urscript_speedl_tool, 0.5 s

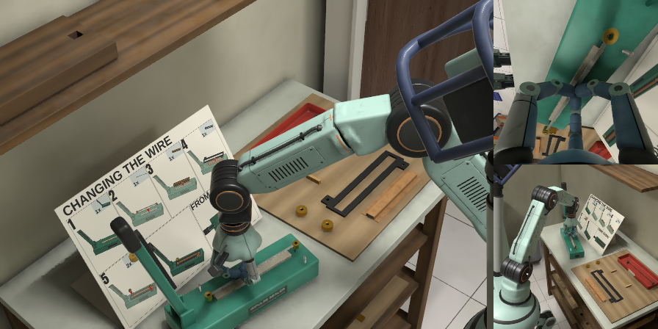R -61 1131 922, 3 100 0, -56 1 83, 1, tips 0 -10 132, 7 4 132, -7 4 132. Base. Camera 1214, -3 67 74, 100 4 0

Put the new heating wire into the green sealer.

speedl(in_tool([0.000, 0.004, 0.027, 0.03, 0.01, 0.00]), a=5)
rq_move(255)
set_thumb([0.000, 0.000, 0.000])
set_index([0.000, 0.000, 0.000])
set_middle([0.000, 0.000, 0.000])
set_base([0.000, 0.000, 0.000])
